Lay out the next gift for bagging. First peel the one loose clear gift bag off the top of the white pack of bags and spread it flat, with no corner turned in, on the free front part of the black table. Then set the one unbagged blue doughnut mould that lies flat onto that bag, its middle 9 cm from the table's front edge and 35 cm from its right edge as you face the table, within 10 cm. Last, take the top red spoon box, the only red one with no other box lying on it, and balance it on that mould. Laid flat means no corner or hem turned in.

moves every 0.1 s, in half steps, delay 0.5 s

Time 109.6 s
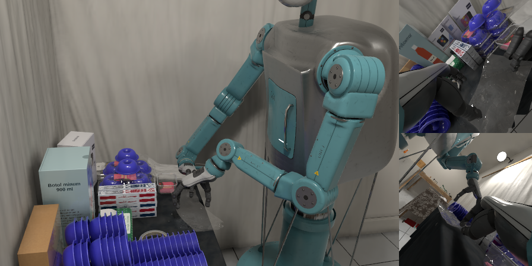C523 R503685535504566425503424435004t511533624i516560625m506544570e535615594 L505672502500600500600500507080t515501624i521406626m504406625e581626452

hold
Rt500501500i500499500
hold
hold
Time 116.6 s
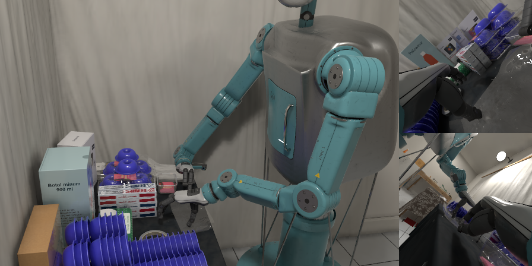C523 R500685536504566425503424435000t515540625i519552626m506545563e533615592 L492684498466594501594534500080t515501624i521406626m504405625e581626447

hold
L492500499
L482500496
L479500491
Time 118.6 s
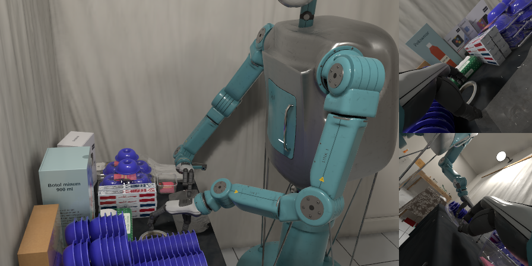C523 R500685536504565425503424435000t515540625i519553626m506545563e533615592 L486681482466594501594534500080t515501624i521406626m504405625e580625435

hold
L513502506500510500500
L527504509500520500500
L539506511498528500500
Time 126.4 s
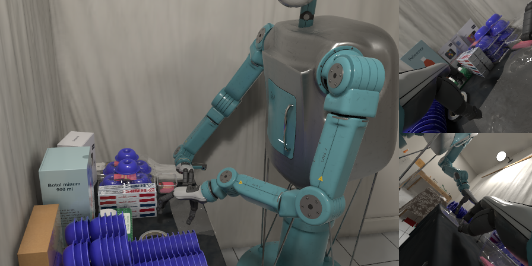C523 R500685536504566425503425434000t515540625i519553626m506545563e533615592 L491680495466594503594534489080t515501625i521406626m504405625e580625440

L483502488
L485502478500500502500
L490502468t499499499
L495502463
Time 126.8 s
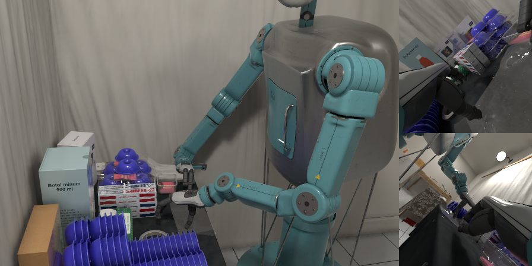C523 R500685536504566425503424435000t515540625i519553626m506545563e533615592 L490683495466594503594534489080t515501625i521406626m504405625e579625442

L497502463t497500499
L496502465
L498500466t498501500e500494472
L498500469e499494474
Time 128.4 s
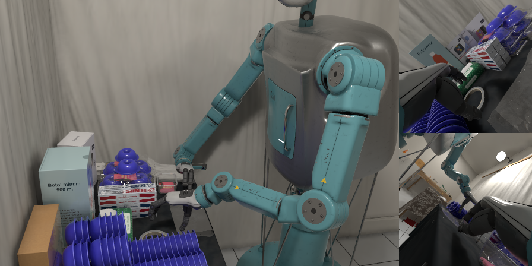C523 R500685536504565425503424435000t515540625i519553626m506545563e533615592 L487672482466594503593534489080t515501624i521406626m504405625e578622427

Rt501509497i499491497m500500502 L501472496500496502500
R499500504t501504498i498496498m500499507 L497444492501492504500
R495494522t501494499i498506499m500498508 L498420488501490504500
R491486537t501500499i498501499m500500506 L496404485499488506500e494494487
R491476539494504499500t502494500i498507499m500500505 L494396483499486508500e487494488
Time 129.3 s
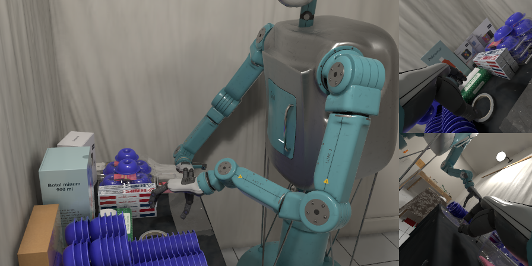C523 R499684539504566425503425434000t515538624i517554625m506543570e532614594 L487658480463593502593537495080t515501624i521406626m504405625e579621425

R488466482481530504500t500482500i500518500m500500501 L483396478499490508500e451488502
R485472474486534502500t500481500i500518500 L481396477499490508500e447486507
R484478470488536502500t500483500i500516500 L481398477497490508500e442482511
R484484468492536503500 L481398475497490506500
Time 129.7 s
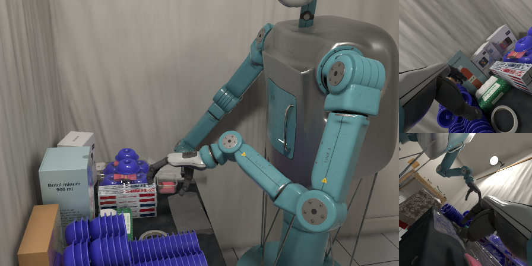C523 R497676544498558418498418442013t515527624i515567625m506543573e536613601 L485635476458591498591542503080t515501624i521406626m504405625e574620424

R484486466494536503500 L481398477499492506500
R484486466496536501500 L482404480499492506500
R484486470498538498500 L484414482499492506500
R479482477503536494500 L488434484499494506500e453472506
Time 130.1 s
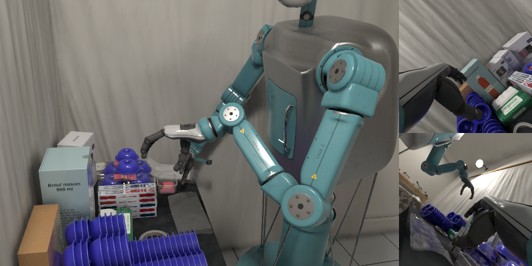C523 R493669540477547415489412454047t515505625i515590625m506543574e546614605 L481613471453588494588547510080t515501624i521406626m504405625e563617426

R476480485505534491500 L493456489499496504500e468478500
R475478493508532487500 L497478496
R474476501512530481500
R473476509515524478500
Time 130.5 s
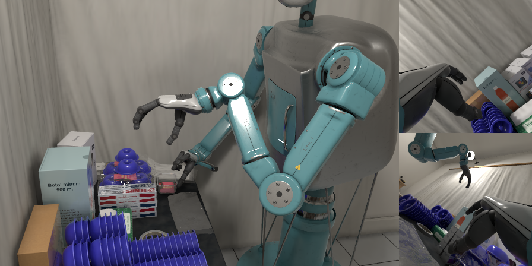C523 R488665533455543422479410462059t515496624i515597625m506543574e557617604 L477591466450586491585551515080t515501624i521406626m504405625e550611429

R474476515515520476500
R473476523517518474500
R473476525518516472500
R472478527518514472500
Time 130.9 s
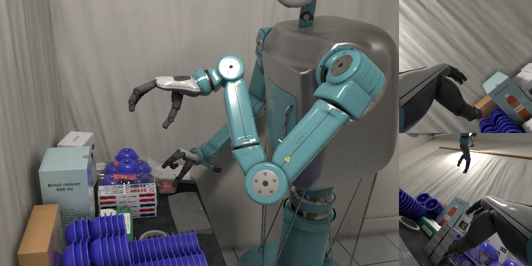C523 R483661531441551437462414465059t515496624i515597625m506543574e567618604 L476583464448585489583553517080t515501624i521406626m504405625e545608430

R472478527518514472500
R472478527518514470500
R472478527518514470500
R472480527518514470500
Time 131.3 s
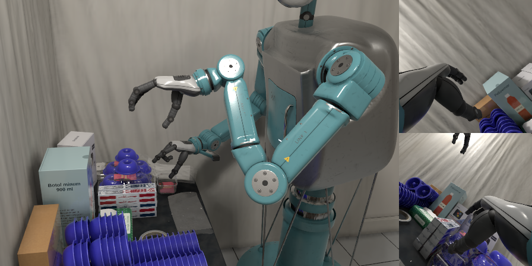C523 R477657535445569453441428463059t515496624i515597625m506543574e571616607 L476583464448585489583553517080t515501624i521406626m504405625e545608430

R472480529518512472500
R472480527518512470500
R472478527520514470500
R472480527518514470500
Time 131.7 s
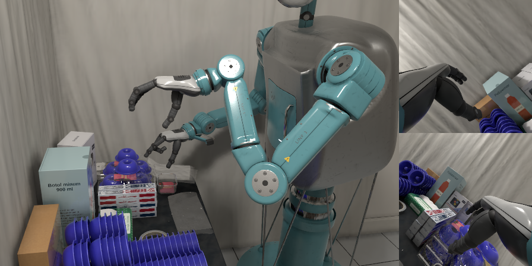C523 R471652542458585468424448462059t515496624i515597625m506543574e568616608 L476583464448585489583553517080t515501624i521406626m504405625e545608430

R472480527518512472500
R475482525515510474500
R479486522513510477500
R484490514510506485500
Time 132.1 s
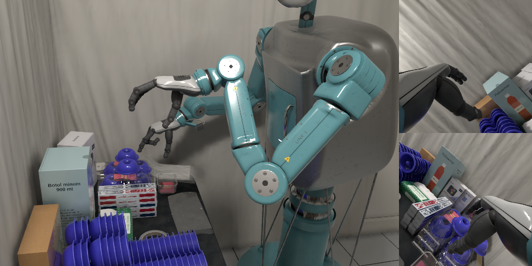C523 R466648548476595483411471465059t515496624i515597625m506543574e556615608 L475583464448585489583553517080t515501624i521406626m504405625e545608430

R491494509507504491500
R496496503
hold
R500500500500500498500
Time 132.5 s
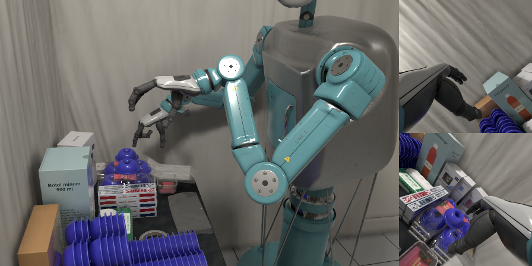C523 R461644554494600496405493471059t515496624i515597625m506543574e543613606 L475583464448585489583553517080t515501624i521406626m504405625e545608430

hold
R500500500500500500500
hold
hold
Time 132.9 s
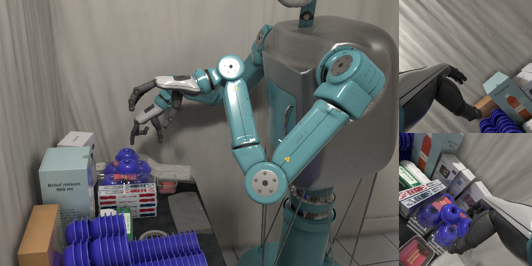C523 R460643556500600500404500473059t515496624i515597625m506543574e540612605 L475583464448585489583553517080t515501624i521406626m504405625e545608430

L500500498
hold
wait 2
R483510488
R467522476
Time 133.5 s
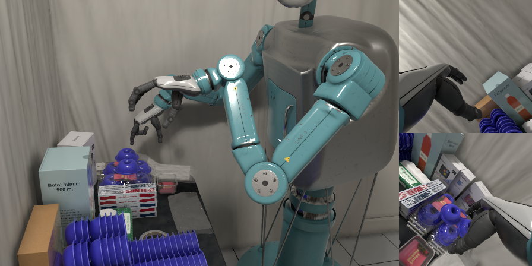C523 R460643556501600500404501473059t515496624i515597625m506543574e539612605 L475583464448585489583553517080t515501624i521406626m504405625e545608429

R452530464
R449534459
R454536464
R463538473
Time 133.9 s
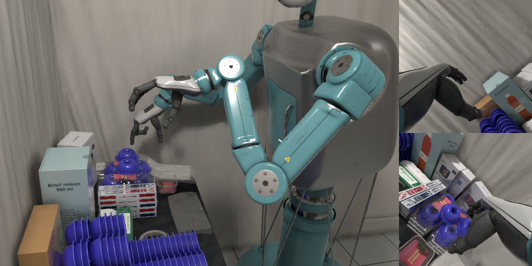C523 R459644555501600500404501473059t515496624i515597625m506543574e538612604 L476583464448585489583553517080t515501624i521406626m504405625e545608429

R476540483
R485540490
R493540495
R496536498
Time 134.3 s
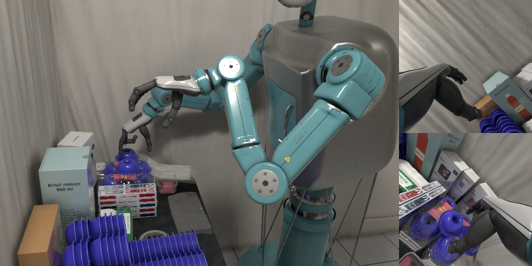C523 R449651548502600500404502473059t515496624i515597625m506543574e531613594 L476583464448585489583553517080t515501624i521406626m504405625e545608429

R500522500
hold
hold
Rt500503500i500496500
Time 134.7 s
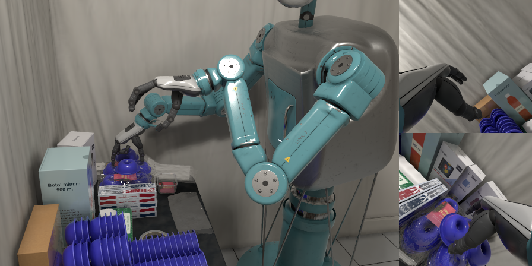C523 R445660545501600500404501473059t515496624i515597625m506543574e529614589 L476583464448585489583553517080t515501624i521406626m504405625e545608429

Rt500509500i500491500
Rt500512500i500487500
Rt500512500i500487500
Rt500510500i500494500
Rt500503500
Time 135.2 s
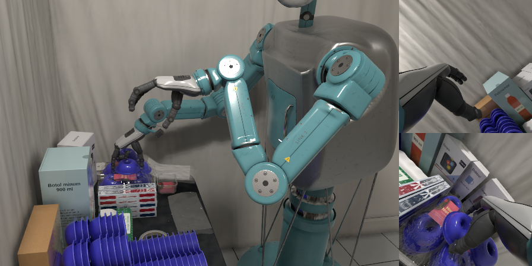C523 R445663545501600500404501473059t515496624i515597625m506543574e530615589 L476583464448585489583553517080t515501624i521406626m504405625e545608429

Rt501510500i501489500m500500497
Rt501517499i501481499
R500496500t501518499i501481499m500500497
R502476498t501520498i502481498m500500497
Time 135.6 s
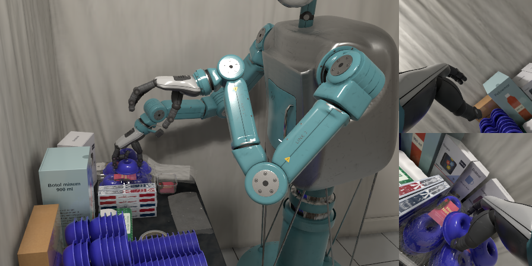C523 R445663545501600500404501473043t515507624i515586625m506543574e530615589 L476583464448585489583553517080t515501624i521406626m504405625e545608429

R507454495t501521498i502481498m500500497
R509448495m500500497
R508454497m500500497
R504474497
R500492498t501518499m500500497
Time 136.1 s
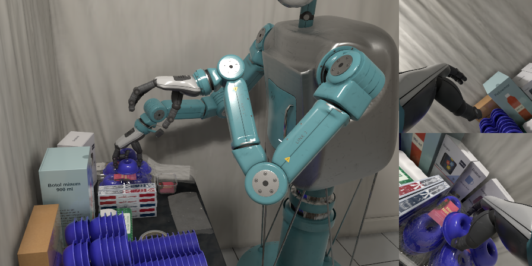C523 R445662545501600500404501473041t515507624i515583626m506543571e530614589 L476583464448585489583553517080t515501624i521406626m504405625e545608429

R500500498
Rt502518499m500500497
R504500497
R524500487
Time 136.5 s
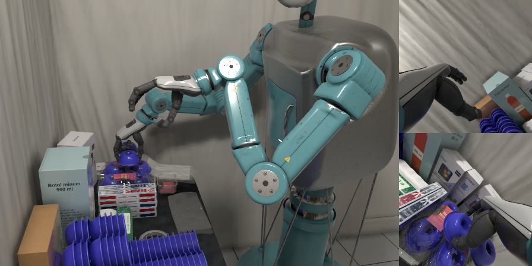C523 R446652544501600500404501473039t515509624i516583626m506544567e529614591 L476583464448585489583553517080t515501624i521406626m504405625e545608429

R548500474m500501499
R570500460500498500500
R584502454
R593502449
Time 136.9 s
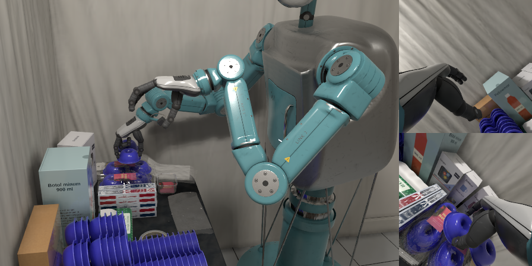C523 R446651544501600500404501473038t515509625i516583626m506544564e529614591 L476583464448585489583553517080t515501624i521406626m504405625e545608429

R595502448
R593504447500498500500
R591510447
R588522445
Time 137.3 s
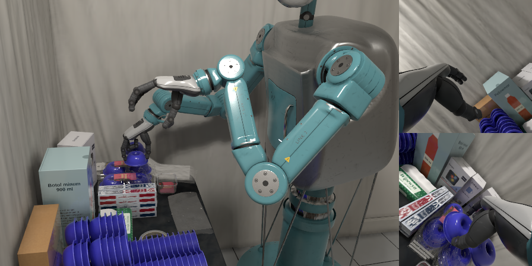C523 R458651537501600500404501472039t515509625i516583626m506544563e537618590 L475583464448585489583553517080t515501624i521406626m504405625e545608429

R584534442
R574550443
R563562446500498498500
R553570450e520504482
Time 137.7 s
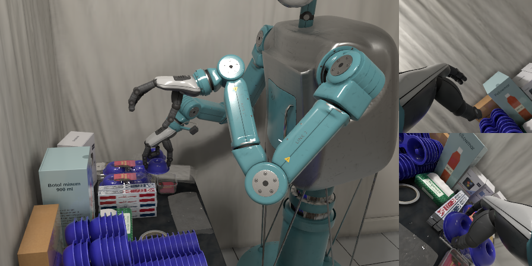C523 R478652526500600500404500472039t515509625i516583626m506545563e549623586 L476583464448585489583553517080t515501624i521406626m504405625e545608429

R542574457e503500490
R526572473e503500492
R514568488e505502493
R506558497e505502495
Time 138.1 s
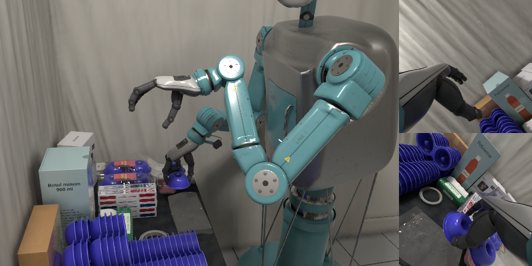C523 R495661513501600500404501472039t515509625i516583626m506545563e560626579 L476583464448585489583553517080t515501624i521406626m504405625e545608429

R502544498e502500496
R500532500e501500496
R500524500e500500498
hold
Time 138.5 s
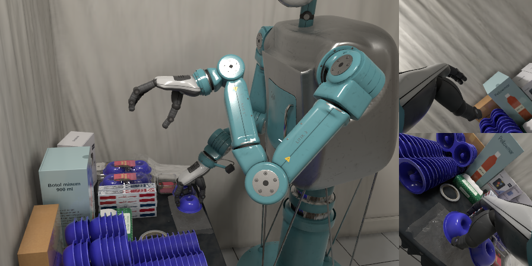C523 R502676506501600500404501471039t515509625i516583626m506545563e561626577 L476583464448585489583553517080t515501624i521406626m504405625e546608429

R500504500
hold
hold
hold
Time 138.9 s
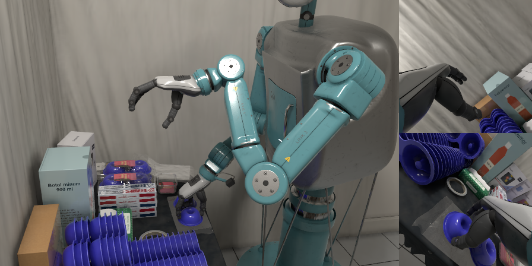C523 R503686505501600500404501471039t515509625i516583626m506545563e561626576 L476583464448585489583553517080t515501624i521406626m504405625e546608429

hold
hold
hold
hold
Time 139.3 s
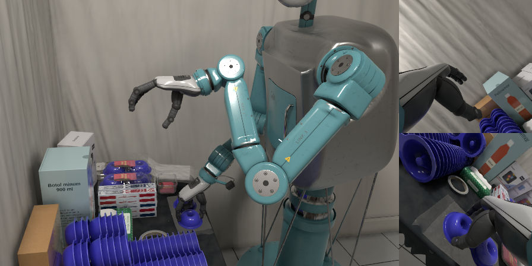C523 R503687505501600500404501471039t515509625i516583626m506545563e561626576 L476583464448585489583553517080t515501624i521406626m504405625e546608429

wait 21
Rt501517498i501482498
Rt500508500i500492500
Rt500499500i500501500
hold
Rt500499500i500501500
Rt500499500i500501500
Rt500498500i500502500
Rt500492500i500509500m500499505
Rt500491500i500511500m500500506
Rt500494500i500507500m500500507
Ri500503500m500500506
R498484500t500494500i500505500m500499505
R498458500t500490498i500510498
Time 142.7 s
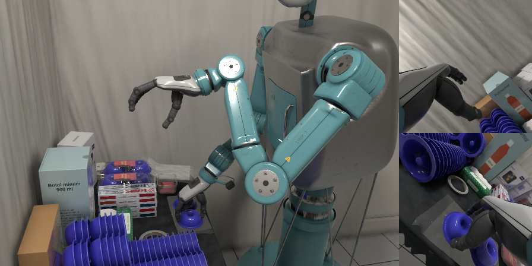C523 R503687505501600500404501471045t515505625i515587626m506544563e561626576 L476583464448585489583553517080t515501624i521406626m504405625e546608429

R494438501m500500502
R490430503
R484420502
R479406503e472498496
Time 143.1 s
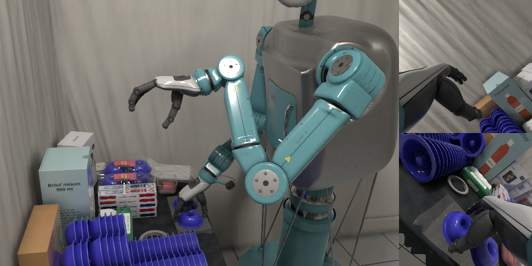C523 R503686505501600500404501471057t515498625i515597626m506544572e561626576 L476583464448585489583553517080t515501624i521406626m504405625e546608429

R467404506e443492501
R451412508502502498500e424488496
R430430511503504494500e423484486
R411454515503506492500e426482479
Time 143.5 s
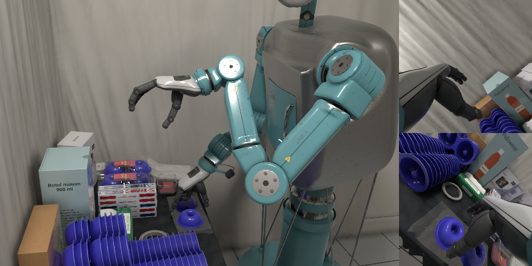C523 R501673506501600500404501471071t515488623i515606624m506543574e560626577 L476583464448585489583553517080t515501624i521406626m504405625e546608429

R401472516503506490500e428478477
R397484515503506490500e426472481
R399488515501506490500e418462494
R405490518501506492500e424460494
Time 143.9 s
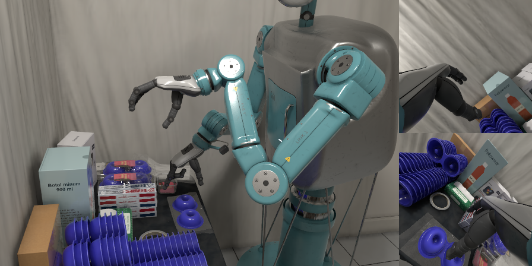C523 R493653507502600500404502472072t515488623i515606624m506543574e546624576 L476583464448585489583553517080t515501624i521406626m504405625e546608429

R419490516501506494500
R442492509501504496500
R467496506500502498500
hold
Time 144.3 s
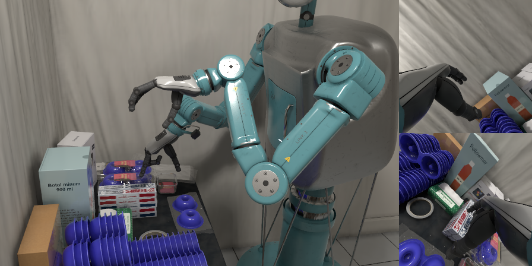C523 R472648511509600502403510476072t515488623i515606624m506543574e529617573 L476583464448585489583553517080t515501624i521406626m504405625e545608429

hold
R500500500
hold
hold
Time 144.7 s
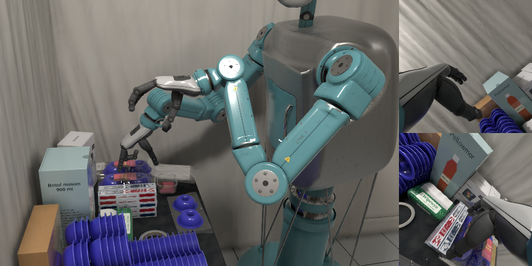C523 R457646514515599502403515479072t515488623i515606624m506543574e521612571 L476583464448585489583553517080t515501624i521406626m504405625e545608429

hold
hold
hold
hold
hold
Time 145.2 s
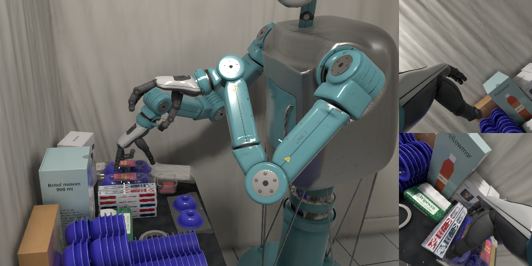C523 R456646514514599502403514480072t515488623i515606624m506543574e520612571 L476583464448585489583553517080t515501624i521406626m504405625e545608429

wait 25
R479516487e478484495
R457534476e466472482
R441548472
R440552468500500500500
R451550474
R468544484
R485542494
R496540498
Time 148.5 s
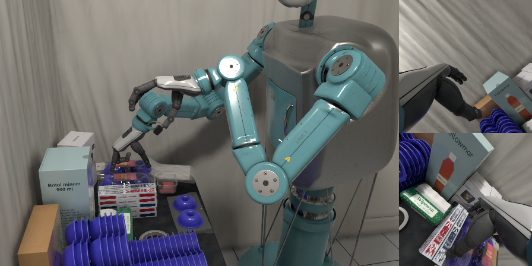C523 R450651511515599503403515480072t515488623i515606624m506544574e515607566 L475583464448585489583553517080t515501624i521406626m504405625e546608429

R516526502
R533508506
R541502509
R543500510
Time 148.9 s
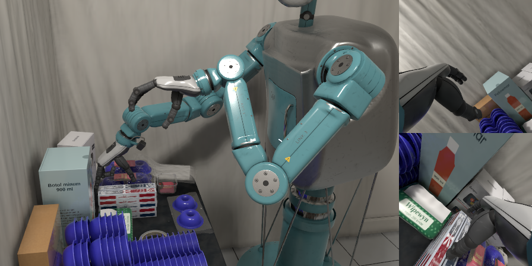C523 R441661507515599503403515480072t515488623i515606624m506544574e512603558 L476583464448585489583553517080t515501624i521406626m504405625e546608429

R543500510
R543500511
R539502509
R533498506
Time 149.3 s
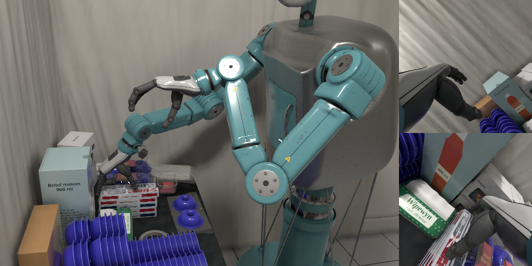C523 R445665507514599503403515480072t515488623i515606624m506544574e516608561 L476583464448585489583553517080t515501624i521406626m504405625e546608429

R520478505500496500500
R506460503500492500500t500509502i500497501
R506464501498480500500t500514502i500492502e487492525
R512478502498470500500t500517501i500489501
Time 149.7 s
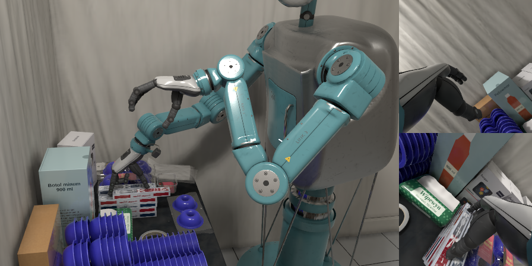C523 R454665509514599503403514480072t515488623i515606623m506544574e522613567 L476583464448585489583553517080t515501624i521406626m504405625e546608429

R516488504498464502500t500512500i500488501
R516492502498462502500t500511500i500488500
R518496504496462501500t500508500i500488500
R518498504496462501500t500509500i500489500
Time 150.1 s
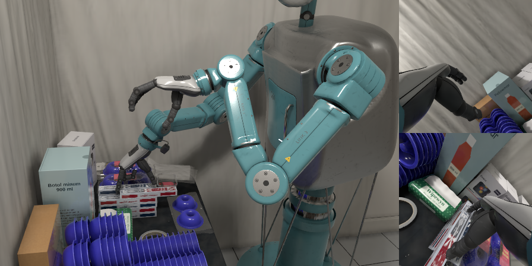C523 R458660510514599503404514475067t515492624i515604624m506544574e522613571 L476583464448585489583553517080t515501624i521406626m504405625e546608429

R518500504496462501500i500490500
R516498502496462501500i500495500
R516498504498464502500t500502500i500497500
R518498504498464502500t500503500i500496500
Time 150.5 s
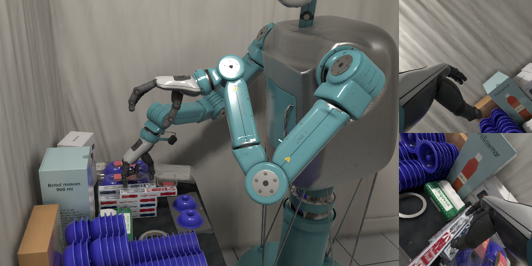C523 R461657510511599505414512450042t515509624i515588626m506544574e522612578 L476583464448585489583553517080t515501624i521406626m504405625e545608429

R518498504496462499500t499500500i500499500
R518498504496462499500t500504500i500495500
R518498504496462501500t500499500i500501500
R518498504498462502500t500499500
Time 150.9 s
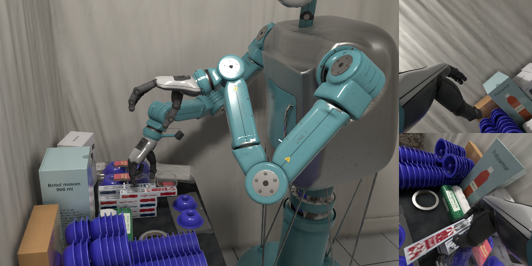C523 R465657511508600505431509428030t515516624i515578625m506544574e521610584 L476583464448585489583553517080t515501624i521406626m504405625e545608429

R516498504498464502500t500499500
R518498504496464501500
R518498504496462501500
R518498504498462502500
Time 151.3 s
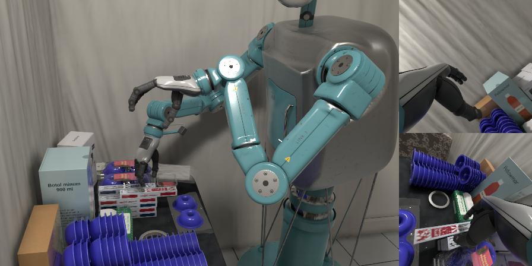C523 R469656512506600505454507411026t515518624i515574626m506543574e520608588 L476583464448585489583553517080t515501624i521406626m504405625e545608429

R518498504498462502500
R518498504498464500500
R514498504498470500500
R512498502498474502500
